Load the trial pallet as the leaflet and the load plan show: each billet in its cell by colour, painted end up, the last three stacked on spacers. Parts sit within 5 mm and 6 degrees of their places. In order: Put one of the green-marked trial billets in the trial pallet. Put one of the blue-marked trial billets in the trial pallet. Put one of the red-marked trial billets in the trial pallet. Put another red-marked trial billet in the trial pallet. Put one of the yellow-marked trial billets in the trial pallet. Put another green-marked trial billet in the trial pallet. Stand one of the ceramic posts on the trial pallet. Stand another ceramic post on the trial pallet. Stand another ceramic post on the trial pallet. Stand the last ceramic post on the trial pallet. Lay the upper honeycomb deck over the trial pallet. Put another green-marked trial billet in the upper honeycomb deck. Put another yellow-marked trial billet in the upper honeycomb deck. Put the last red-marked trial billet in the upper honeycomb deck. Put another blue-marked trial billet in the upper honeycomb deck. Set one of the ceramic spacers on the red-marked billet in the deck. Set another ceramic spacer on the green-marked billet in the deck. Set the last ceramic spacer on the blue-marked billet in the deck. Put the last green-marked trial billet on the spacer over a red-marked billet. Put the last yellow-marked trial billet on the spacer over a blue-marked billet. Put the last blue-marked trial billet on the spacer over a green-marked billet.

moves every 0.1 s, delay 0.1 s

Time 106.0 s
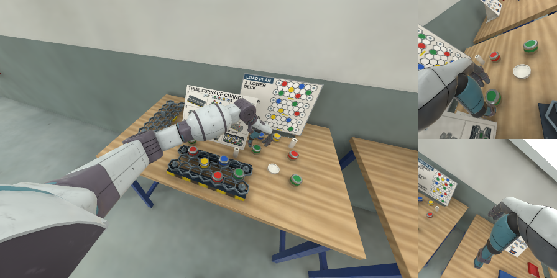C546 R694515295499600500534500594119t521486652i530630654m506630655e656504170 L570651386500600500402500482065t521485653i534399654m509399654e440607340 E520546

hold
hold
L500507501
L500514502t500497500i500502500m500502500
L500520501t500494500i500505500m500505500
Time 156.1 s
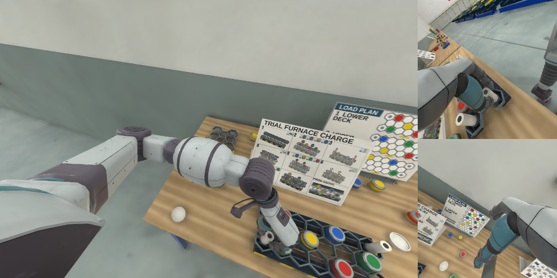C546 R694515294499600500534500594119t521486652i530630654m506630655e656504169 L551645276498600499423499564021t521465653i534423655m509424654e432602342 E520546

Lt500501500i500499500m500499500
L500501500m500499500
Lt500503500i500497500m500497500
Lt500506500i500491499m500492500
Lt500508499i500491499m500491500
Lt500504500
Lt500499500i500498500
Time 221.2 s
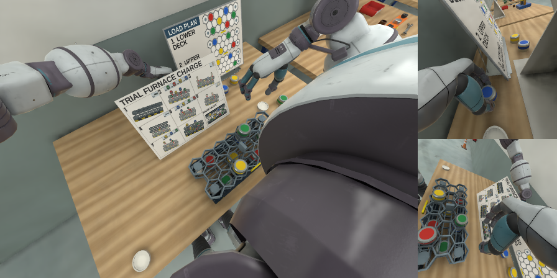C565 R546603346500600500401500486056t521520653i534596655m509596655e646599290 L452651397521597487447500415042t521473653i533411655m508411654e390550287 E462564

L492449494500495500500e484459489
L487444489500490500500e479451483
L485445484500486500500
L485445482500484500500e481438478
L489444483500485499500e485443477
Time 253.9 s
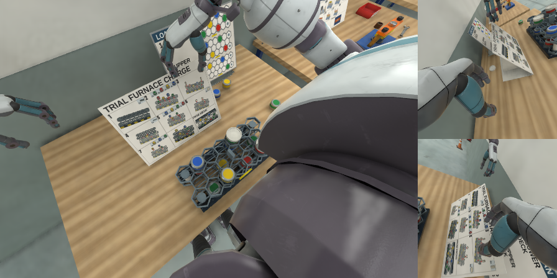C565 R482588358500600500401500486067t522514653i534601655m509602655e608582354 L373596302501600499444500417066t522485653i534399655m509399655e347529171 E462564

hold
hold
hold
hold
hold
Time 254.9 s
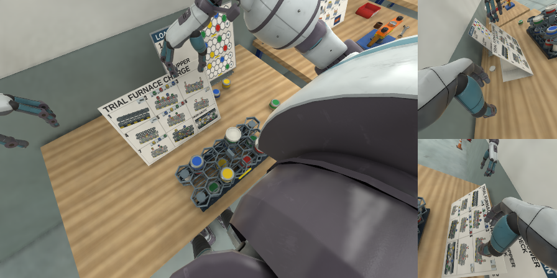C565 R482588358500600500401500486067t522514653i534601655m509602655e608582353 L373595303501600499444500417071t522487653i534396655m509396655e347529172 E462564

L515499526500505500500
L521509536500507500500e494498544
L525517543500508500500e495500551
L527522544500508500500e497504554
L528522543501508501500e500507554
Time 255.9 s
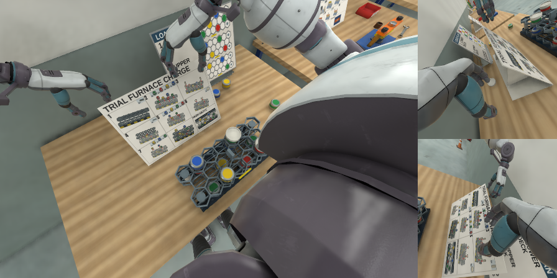C565 R482588358500600500401500486067t522514653i534601655m509602655e608582353 L398612341501600499425500434074t522489653i534395655m509395654e348534220 E462564

L531527539501509500500e514519551
L531526538501510501500e517520550
L530527537501511501500e519522549
L529531536501511500500e522524548
L528534534501511500500
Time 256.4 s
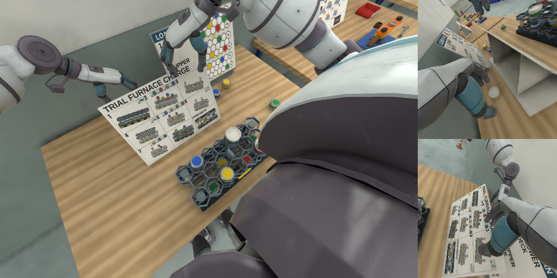C565 R482588358500600500401500486067t522514653i534601655m509602655e608582354 L415628361501600499413500450074t522489653i534395655m509395654e357544246 E462564

L524539529501510500500
L520544523501509501500e523530533
L512543514e518526522
L506535508501503501500e512520513
L501526502e507516505
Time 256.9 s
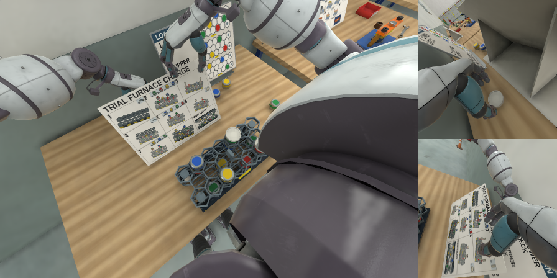C565 R482588358500600500401500486067t522514653i534601655m509602655e608582353 L422645370500600500408500460074t522489653i534395655m509395654e367558260 E462564

L501520500e504512503
L500509500
hold
hold
hold
hold
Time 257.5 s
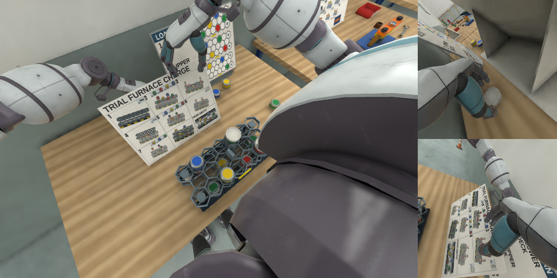C565 R482588358500600500401500486067t522514653i534601655m509602655e608582353 L422651370500600500408500461074t522489653i534395655m509395654e368561261 E462564

L501508500
L502515501t500497500i500501500m500502500
L502519500t500494500i500504500m500505500
L500515501t500494500m500505500
L500510500t500495500i500504500m500505500
L500506500t500496500i500505500m500505500
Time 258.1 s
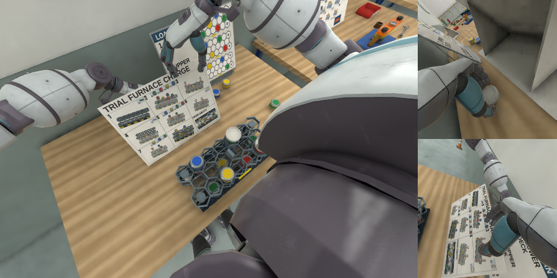C565 R482588358500600500401500486067t522514653i534601655m509602655e608582353 L423657370500600500408500460064t522484653i534398655m509400655e370566262 E462564

L500503500t500496500i500505500m500505500
Li500505500m500505500
Lt499497500i500506500m500505500
Lt499496500m500501500
Lt500501500i500506500
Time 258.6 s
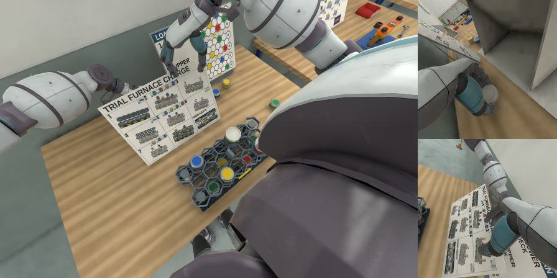C565 R482588358500600500401500486067t522514653i534601655m509602655e608582353 L423658371500600500408500461054t522480653i534405655m509406655e370566262 E462564

Li500506500m500499500
Lt500494499i499504499m500504499
Lt501484498i499506499m500508498
Lt502478496i499508498m500510497
L500498500t502480497i499509498m500509498
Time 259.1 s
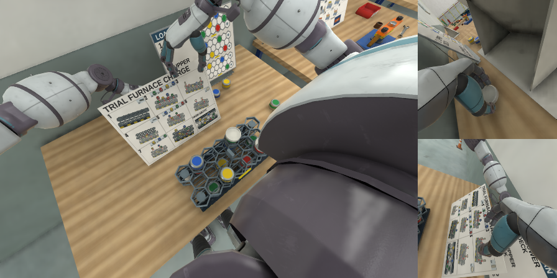C565 R482588358500600500401500486067t522514653i534601655m509602655e608582353 L423658371500600500408500461051t521478653i534407655m509407654e370566262 E462564

L500492500i499510498m500510498e498491500
L500479500t501481497e495484499
L500465500e492477498
L501454499e491473496
L502448497e490470494
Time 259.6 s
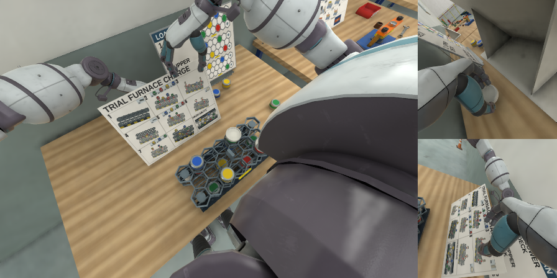C565 R482588358500600500401500486067t522514653i534601655m509602655e608582353 L423646370500600500408500460050t522478653i534408654m509407654e367558261 E462564

L502444496e490468493
L504445495e491469493
L504445494e491469492
L505444493499499499500e492468492
L506445492e494469491
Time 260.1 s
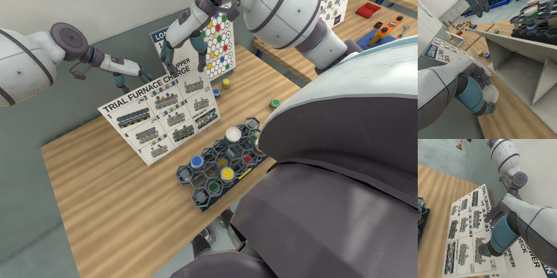C565 R482588358500600500401500486067t522514653i534601655m509602655e608582353 L425618367500600500408500460050t522478653i534408654m509407654e362542257 E462564

L506445492e495470492
L506444492e496470492
L506447492e497472493
L506446492e498472493
L506446493500501500500e500472494
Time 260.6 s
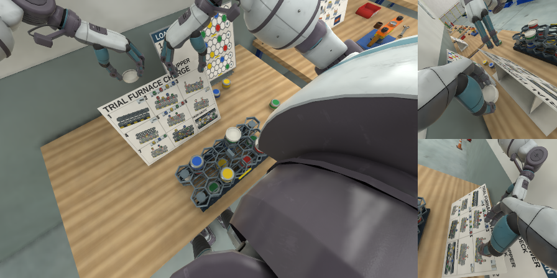C565 R482588358500600500401500486067t522514653i534601655m509602655e608582353 L428590363500600500409500459050t522478653i534408654m509407654e360527253 E462564

L506454493e500477495
L506462495e501481497
L504476496
L503487498
hold
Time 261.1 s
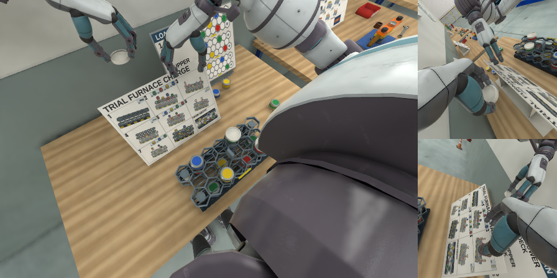C565 R482588358500600500401500486067t522514653i534601655m509602655e608582353 L430574361500600500408500460050t522478653i534408654m509407654e360519251 E462564

L501500499
hold
hold
L500499500
hold
B498498500
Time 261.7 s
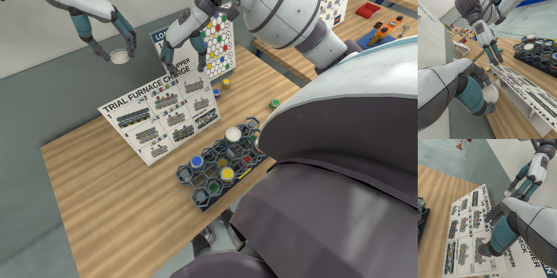C565 R482588358500600500401500486067t522514653i534601655m509602655e608582353 L430574361500600500408500460050t522478653i534408654m509407654e360519251 E462564

B495494500
L501500500 B491490500
B487486500
B483482500
B480477500
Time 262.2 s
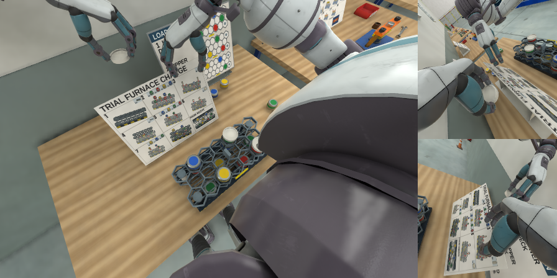C565 R482588358500600500401500486067t522514653i534601655m509602655e609582353 L430574361500600500408500460050t522478653i534408654m509407654e361519251 E462564

B477474500
B474471501
B471468501
B469465501
B467463500
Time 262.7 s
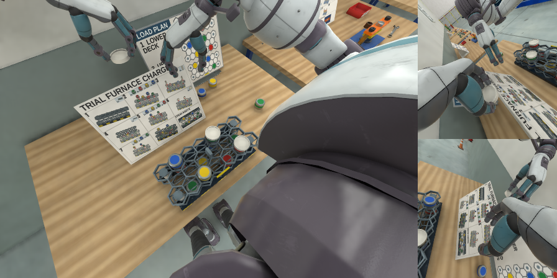C565 R482588358500600500401500486067t522514653i534601655m509602655e611582353 L431574361500600500408500460050t522478653i534408654m509407654e363519251 E462564

B466461500
B464460500
B463459500
B463458500
B463458501
